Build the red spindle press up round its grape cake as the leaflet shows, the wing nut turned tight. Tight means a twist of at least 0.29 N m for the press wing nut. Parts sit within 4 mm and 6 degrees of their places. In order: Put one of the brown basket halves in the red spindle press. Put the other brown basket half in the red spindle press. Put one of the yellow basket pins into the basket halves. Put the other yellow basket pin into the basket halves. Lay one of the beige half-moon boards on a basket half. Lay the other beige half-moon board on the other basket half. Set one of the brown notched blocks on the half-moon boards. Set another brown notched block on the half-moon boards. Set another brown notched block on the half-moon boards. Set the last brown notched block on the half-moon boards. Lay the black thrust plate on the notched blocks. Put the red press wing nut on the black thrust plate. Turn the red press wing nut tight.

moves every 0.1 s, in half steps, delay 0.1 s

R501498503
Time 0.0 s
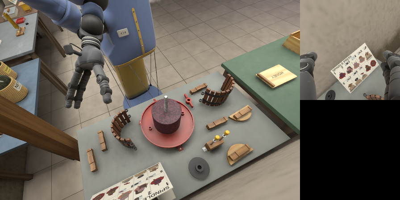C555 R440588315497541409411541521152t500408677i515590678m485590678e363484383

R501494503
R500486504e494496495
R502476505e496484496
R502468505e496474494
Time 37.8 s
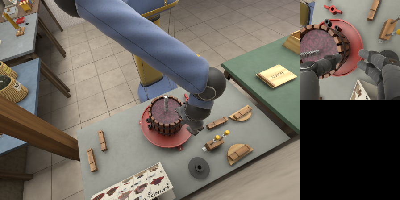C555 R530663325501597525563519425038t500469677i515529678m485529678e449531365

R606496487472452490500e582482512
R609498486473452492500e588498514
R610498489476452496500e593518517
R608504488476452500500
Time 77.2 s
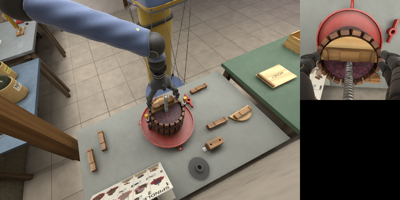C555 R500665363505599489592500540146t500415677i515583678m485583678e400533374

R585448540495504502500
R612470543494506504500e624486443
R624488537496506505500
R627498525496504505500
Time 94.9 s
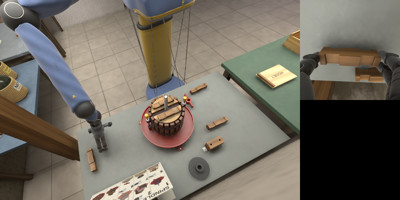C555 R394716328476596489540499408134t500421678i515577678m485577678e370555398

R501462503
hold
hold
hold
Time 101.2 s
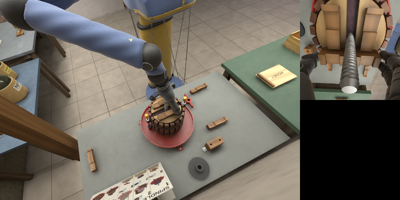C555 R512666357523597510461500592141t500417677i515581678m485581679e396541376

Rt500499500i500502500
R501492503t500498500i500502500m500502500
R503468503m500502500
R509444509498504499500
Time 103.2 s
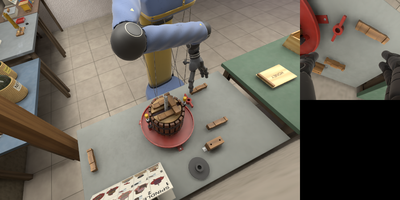C555 R562688409520592467570510571151t500412677i515586678m485586678e479571360

R534562567499542487500e628544537
R527560553500534491500e623514534
R518554530500520496500e585496525
R507546514e534504513
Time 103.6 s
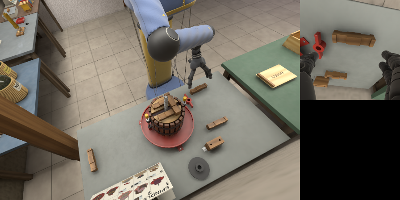C555 R570704424518590462589501545151t500412677i515586678m485586678e512580370

R498526504500502500500
hold
hold
hold
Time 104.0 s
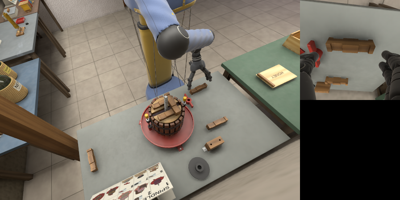C555 R570709424518590461590501543151t500412677i515586678m485586678e513582371

R505516502500498500500
R506534501
R503542499
R500540500e480520500
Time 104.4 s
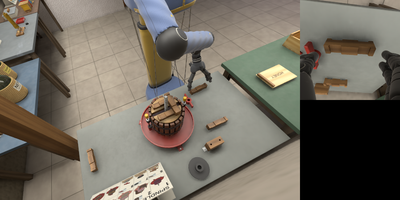C555 R571714424518590461590501544151t500412677i515586678m485586678e511586371

R499534502
R500526504
R500512504
R501502503
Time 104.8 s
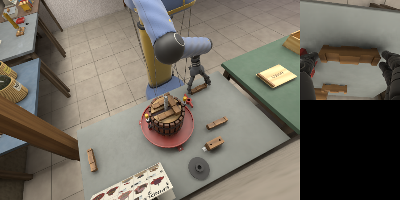C555 R570721424518590461590501544151t500412677i515586678m485586678e509589372

hold
hold
Rt500505500i500495500m500497500
Rt500511500i500489500m500489500
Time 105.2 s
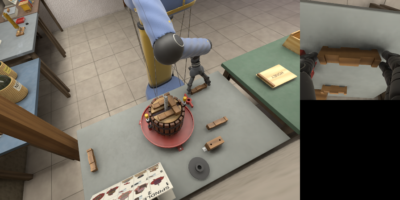C555 R571721424518590461590501544151t500412677i515586678m485586678e509589372

Rt500506501i500496501m500497501
Rt500498500i500498500m500500499
Rt500502501i500496501m500498500
Rt500512503i500487502m500489502
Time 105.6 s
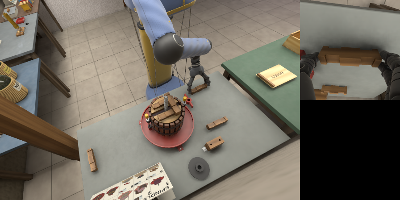C555 R571721424518590461590501544141t500417677i515580678m485581679e509589372

Rt500522504i500481503m500482503
Rt500523504i500481503m500483503
R501494503t500523503i500480503m500482503
R501478503i500480502
R501458503m500482502
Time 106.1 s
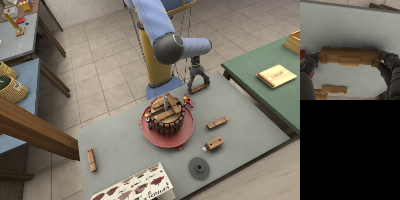C555 R571721424518590461590501544134t500421678i515577679m485577679e509589372

R501446503e505466489
R501446503e509464489
R500464504e506476492
hold
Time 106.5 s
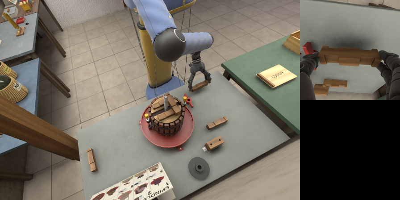C555 R571712424519590462590500544134t500420678i515577678m485577679e510583370

hold
hold
hold
hold
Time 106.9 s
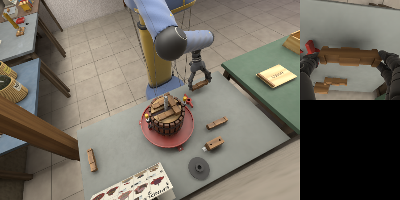C555 R571710424518590462590500544134t500420678i515577678m485577679e511582370

R495470498500496500500
R484440486500490500500
R467424470500482500500
R452422459500474500500e381420452
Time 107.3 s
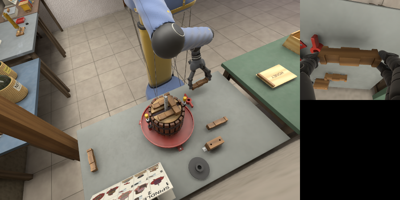C555 R568702421520590463588500548134t500420678i515577678m485577679e508578368

R448424453500472500500e354420453
R450428454500472500500e341428465
R452432455500472500500e328434474
R454432456500470500500e321438489
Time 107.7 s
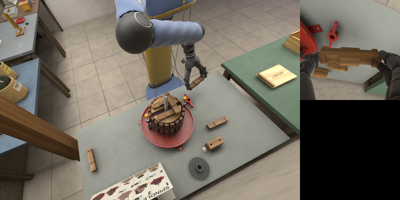C555 R557687412527590467576501565134t500420678i515577678m485577679e482562359

R454432456501470498500e315438503
R453432453501472498500e316442515
R453432453501472498500
R453432453501472498500
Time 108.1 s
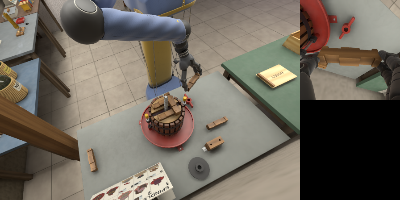C555 R546672400534591474558501581134t500420678i515577678m485577679e439546360

R450430450500470500500
R447426446500468500500e342450557
R445424441500466500500e348452566
R441422437500464500500e356458574
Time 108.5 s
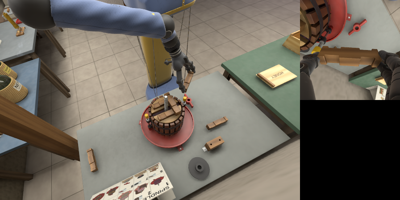C555 R535657389539591483538501593134t500420678i515577678m485577679e407535370

R435422434500464500500e364468580
R434424432500464500500e383476577
R430430430502464501500e398486573
R427434428502464501500e414490567
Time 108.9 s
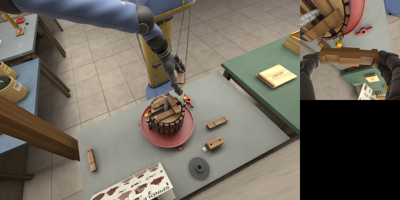C555 R522643377542590493515501599134t500420678i515577678m485577679e387530383

R420444430499464502500e428496560
R413456429499466502500e442500551
R409478429499468502500
R409504429499468502500
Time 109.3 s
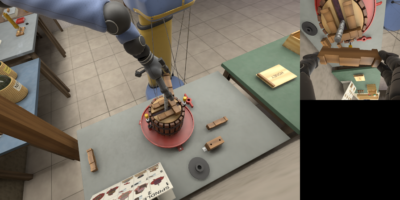C555 R504632361543590504488501599134t500420678i515577678m485577679e371529396

R432544441500468504500
R462582457500470504500e529502469
R492598474498474504500
R506592487497482501500
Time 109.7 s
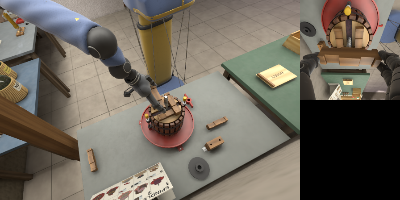C555 R492644350540591514465500594134t500420678i515577678m485577679e371530396

R507574499497492501500
R503558503499498502500e516530483
R500534504e506528492
R498514504
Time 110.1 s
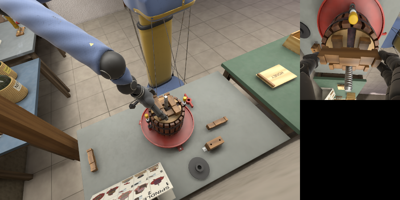C555 R493660349538591517459500591134t500420678i515577678m485577679e377536390

R501498503
hold
hold
hold
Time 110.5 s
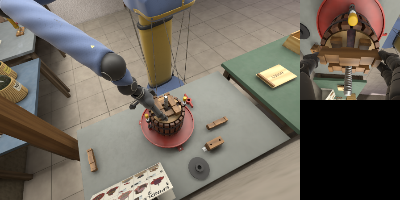C555 R493660349538591517459500591134t500420678i515577678m485577679e377536390

R501498503
R500502504
R500506504
R502508505
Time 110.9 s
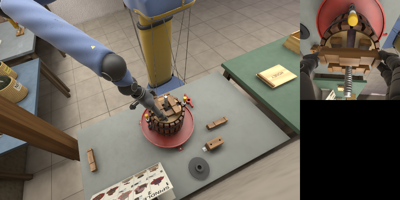C555 R493661349538591517459500591134t500420678i515577678m485577679e377536390

R503508503498502499500
R501506503
R499506502
R501506503
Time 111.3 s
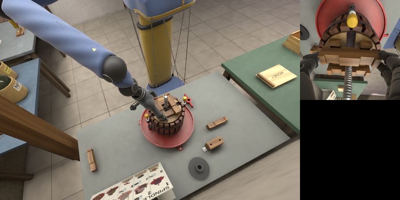C555 R493664349539591516460501592134t500420678i515577678m485577679e377537390

R501508503
R500508504
R500506504
hold
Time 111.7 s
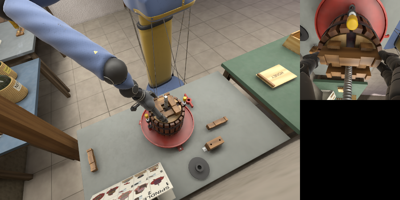C555 R493666349539591516460501592134t500420678i515577678m485577679e378538389

R501498503
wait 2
R501500503t500514502i500486502m500489502
Rt500503501i500497501m500497501
Rt500499500i500501500m500501500
R501496503t500498500i500502500m500502500
Rt500497500i500503500m500503500
Rt500497500i500504500m500504500
hold
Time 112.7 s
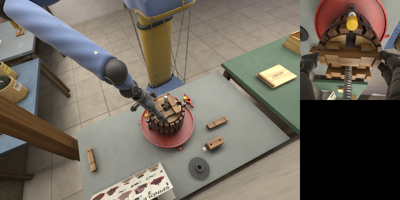C555 R493666349539591516460501592142t500416677i515580678m485580678e378538389

Ri500503500
R501492503t500498500i500503500m500503500
R499466502499500502500i500503500
R490442498498500504500
R455452482491500511500m500501500e479482519
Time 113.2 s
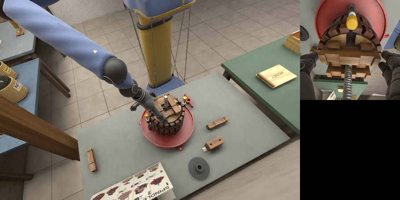C555 R493662349538591515460501592150t500413677i515586678m485585678e376536391

R419482466481500518500e473484525
R400514458480500522500
R396532454481502524500
R396542454483502523500
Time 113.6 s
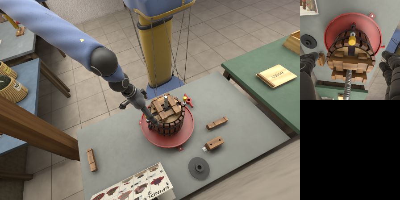C555 R478659342529596505460507591151t500413677i515586678m485586678e371535395

R396542454484500521500
R396544454486500522500e492506508
R395544456487500520500e498504504
R396544454488500521500
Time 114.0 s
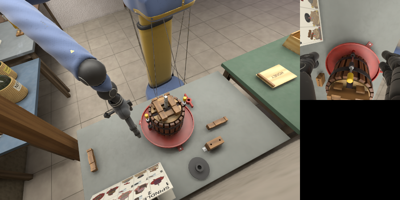C555 R456669332514599495459511591151t500413677i515586678m485586678e368537398

R394544453489500519500
R394542453492500518500
R393544455492500518500
R396546454492500518500e514508484
